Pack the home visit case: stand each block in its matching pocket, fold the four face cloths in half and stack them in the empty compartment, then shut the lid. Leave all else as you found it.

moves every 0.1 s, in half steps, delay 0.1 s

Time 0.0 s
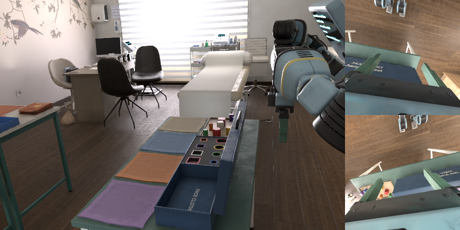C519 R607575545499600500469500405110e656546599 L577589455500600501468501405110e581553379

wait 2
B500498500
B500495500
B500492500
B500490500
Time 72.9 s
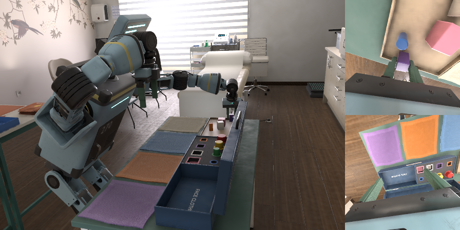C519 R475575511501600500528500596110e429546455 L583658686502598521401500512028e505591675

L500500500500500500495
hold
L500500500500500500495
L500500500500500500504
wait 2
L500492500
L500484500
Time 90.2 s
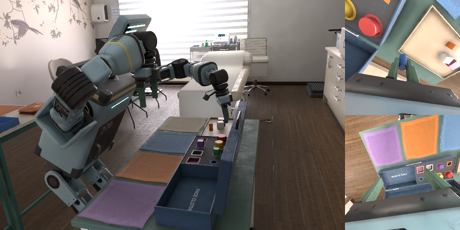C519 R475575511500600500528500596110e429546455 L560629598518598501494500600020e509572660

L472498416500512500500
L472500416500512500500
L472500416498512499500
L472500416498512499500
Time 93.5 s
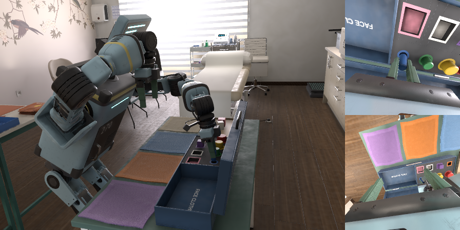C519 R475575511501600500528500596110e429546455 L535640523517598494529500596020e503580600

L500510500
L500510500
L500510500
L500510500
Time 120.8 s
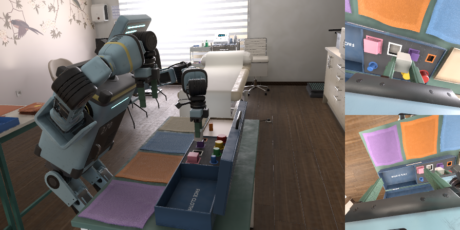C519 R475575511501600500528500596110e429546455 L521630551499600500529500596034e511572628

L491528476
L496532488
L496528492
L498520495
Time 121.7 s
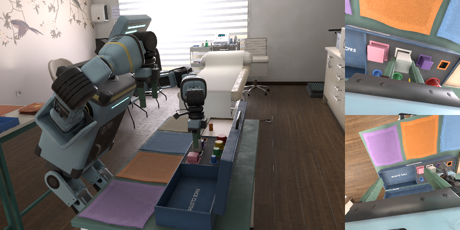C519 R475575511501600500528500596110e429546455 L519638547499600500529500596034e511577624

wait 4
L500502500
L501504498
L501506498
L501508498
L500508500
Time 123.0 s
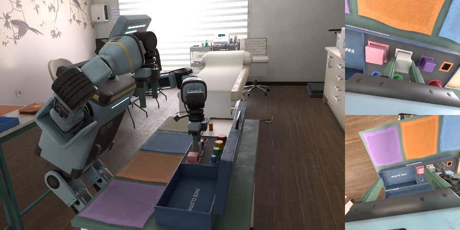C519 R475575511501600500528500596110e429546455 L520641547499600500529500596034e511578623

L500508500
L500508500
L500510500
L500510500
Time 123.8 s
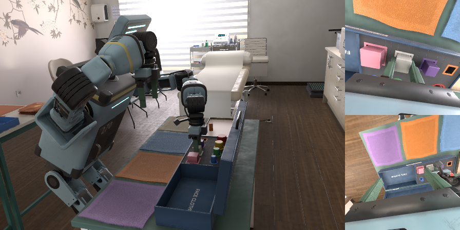C519 R475575511501600500528500596110e429546455 L520646547500600500529500596034e511581623

L500500500
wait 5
L500500500500500500514
hold
hold
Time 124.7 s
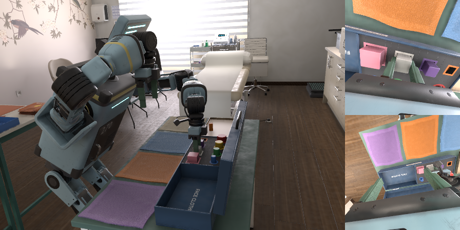C519 R475575511501600500528500596110e429546455 L520646547500600500529500596047e511581623

hold
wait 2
L502494501
L502486501
L500474500
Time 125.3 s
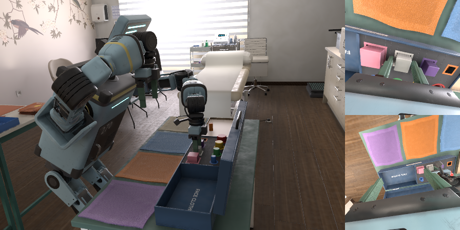C519 R475575511501600500528500596110e429546455 L520645547500600500529500596048e511580623

L501464504
L503458516
L507458530500498500500
L513468549500496500500
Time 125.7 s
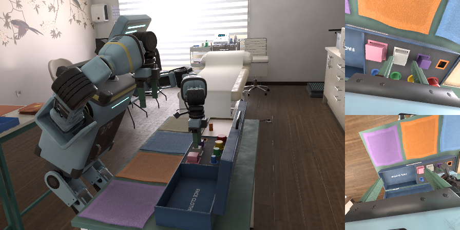C519 R475575511501600500528500596110e429546455 L520635550500600500528500596048e511575627

L517480565500494500500
L522490576500494500500
L523496580500494500500
L522502584500492500500e495496576
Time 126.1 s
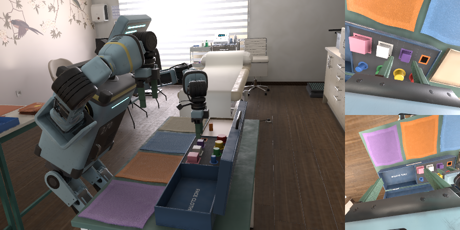C519 R475575511501600500528500596110e429546455 L525633566500600499524501597048e512574643

L522506584502492501497
L522508582502492501500
L520508581500492500500
L522506584500492500500
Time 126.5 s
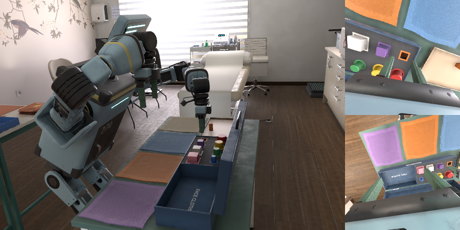C519 R475575511501600500528500596110e429546455 L530634585500600499518500598045e510575660

L522506584500492500500
L522508582502492501500e480506565
L522508582502492501500e476504562
L522506582500492500500e473506560
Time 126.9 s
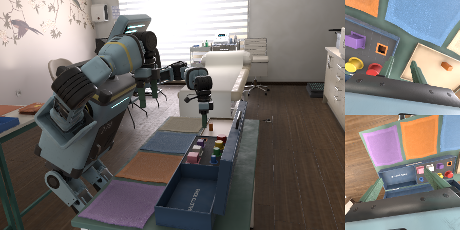C519 R475575511501600500528500596110e429546455 L534635601500600500512500599045e506577671

L524506583500492500497e471508560
L524506583500492500500e471510553
L522506582500492500500e470510551
L522506582500492500500e469508546
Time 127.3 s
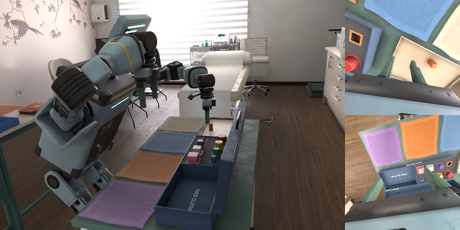C519 R475575511501600500528500596110e429546455 L540637622500600499505501600042e498579687

L523508580500492500500e471508541
L520512575500494500500e473508535
L519518568502494501500
L516526558
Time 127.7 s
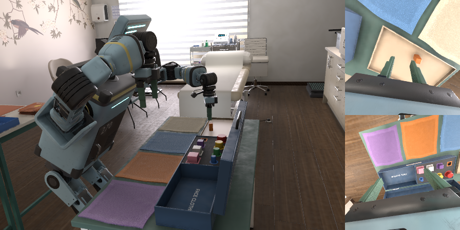C519 R475575511501600500528500596110e429546455 L544640639500600499500501600042e491581695

L514532551500496500500
L512532544
L509528535
L507520523
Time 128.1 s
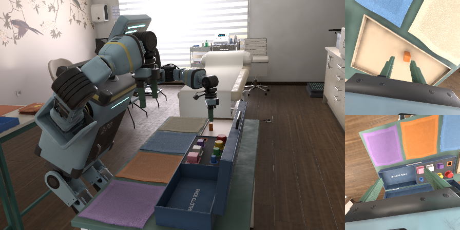C519 R475575511501600500528500596110e429546455 L547646648500600499498501600042e489583698

L504512514
L502504507501498498500
hold
hold
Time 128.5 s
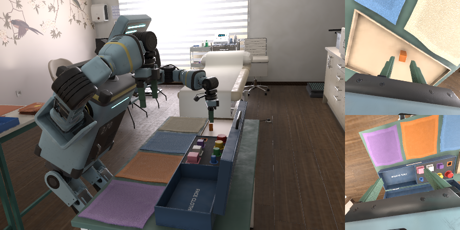C519 R475575511501600500528500596110e429546455 L547648651500600500498500600042e488585700

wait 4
L500506500
L498512499499502502500
L498520499
L498528499500502500500
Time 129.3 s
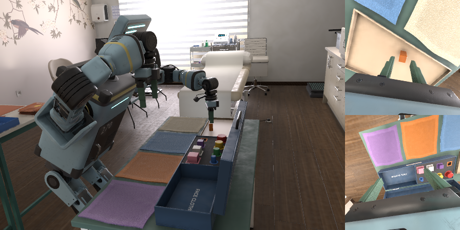C519 R475575511501600500528500596110e429546455 L547650650500600499498501600042e488585699

L498532499
L498530499
L498522499
L500512500
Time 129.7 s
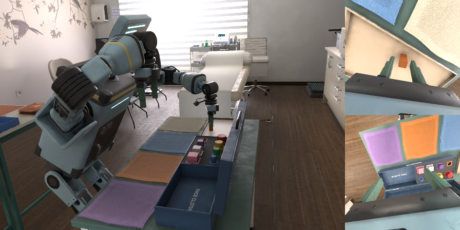C519 R475575511501600500528500596110e429546455 L547656650500600500499500600042e488587699

L500506500
hold
hold
L500500500502500501495
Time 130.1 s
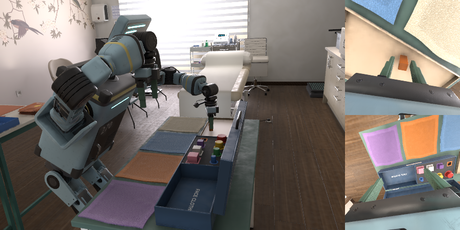C519 R475575511501600500528500596110e429546455 L547657650500600500499500600042e488588699

hold
L500500500500500500495
L500500500500500500495
L500500500500500500495
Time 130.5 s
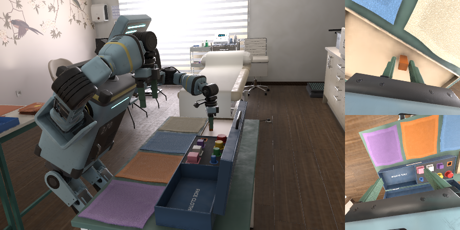C519 R475575511501600500528500596110e429546455 L547657650500600500499500600032e488587699

L500500500500500500495
L500500500500500500495
L500500500500500500495
L500500500500500500495
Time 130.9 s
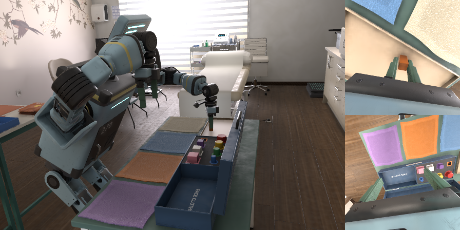C519 R475575511501600500528500596110e429546455 L547657650500600500499500600022e488587699

L500500500500500500495
hold
L500500500500500500495
L500500500500500500495
L500500500500500500504
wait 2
L500492500
L500482500
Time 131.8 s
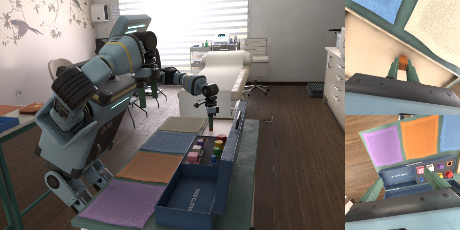C519 R475575511501600500528500596110e429546455 L547657650500600500499500600020e488587699

L499468497
L499456496e500482500
L498446489500502500500e501478498
L494444475e504480495
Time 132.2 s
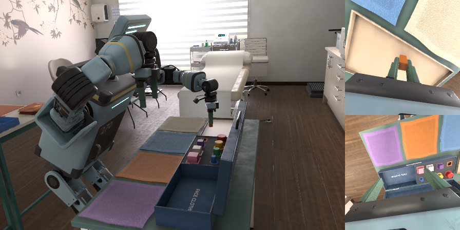C519 R475575511501600500528500596110e429546455 L547648649500600500500500600020e488584699

L488446456499504502500
L485452440499506502500
L485462429500506500500
L480470423500508500500
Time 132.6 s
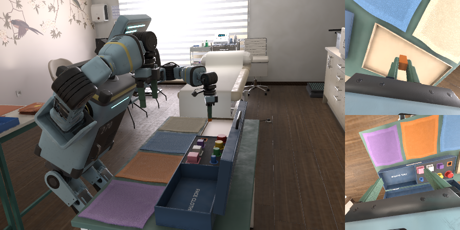C519 R475575511501600500528500596110e429546455 L544637637500600500503500600020e492580694

L479480421500510500500
L478490416500512500500e533484454
Re497496501 L480496412500512500500e533484448
L480498412498512499500e531486447
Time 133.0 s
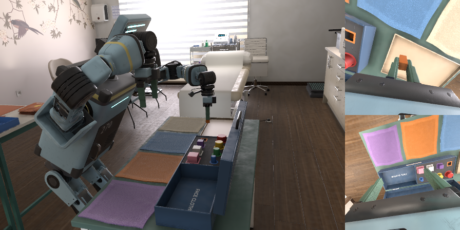C519 R475575511501600500528500596110e428545455 L539634618500600500512500599020e499577684

L477502414500512500500
L477498414500514500500
L479500414500514500500
L480502417498512499500
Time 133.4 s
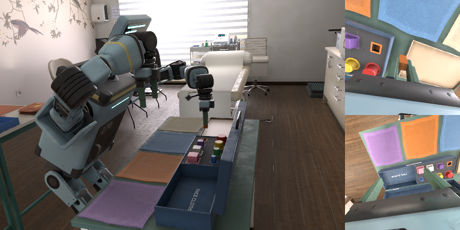C519 R475575511501600500528500596110e428545456 L534634599500600500522500598020e506576671

L482504424498510499500
L484510435500508500500
L487516451500506500500e513498458
L492518468498504499500
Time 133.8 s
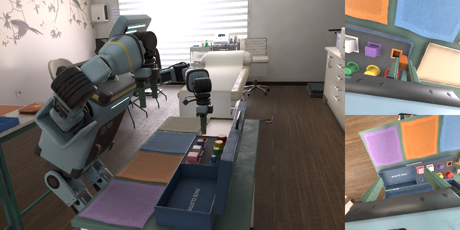C519 R475575511501600500528500596110e428546456 L530636584500600500528500596020e510576658

L495512483
L496508492
L499506497
hold
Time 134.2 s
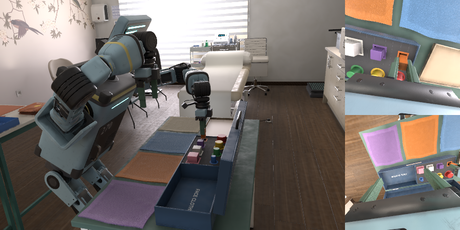C519 R475575511501600500528500596110e428546456 L530638581500600499529501596020e511577657

hold
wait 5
L502502501
L503504499
L503508499
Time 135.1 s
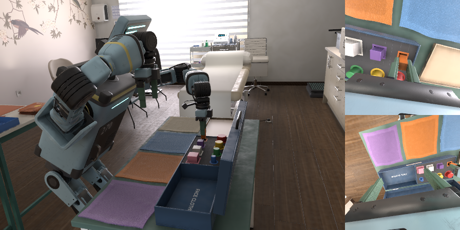C519 R475575511501600500528500596110e428546456 L530639581500600499529501596020e511577657

L500510500
L500510500
L500510500
L500510500
